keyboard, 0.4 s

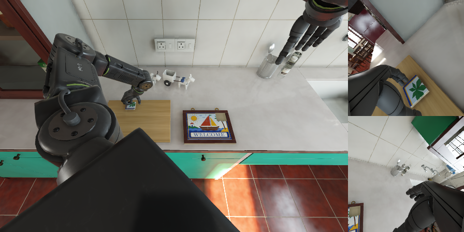R 280 190 324, 0 100 0, 72 0 69, 81, tips 13 -10 103, 18 89 104, 3 90 105, -11 90 102, -24 88 86. L -235 610 516, 0 100 0, 100 0 0, 60, tips 13 -3 104, 20 -76 105, 5 -76 105, -9 -34 55, -18 -33 50. Base. Head 46 55. Camera 658, 0 82 57, 100 0 0

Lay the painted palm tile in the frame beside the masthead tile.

L> a10 f5 w2 q2
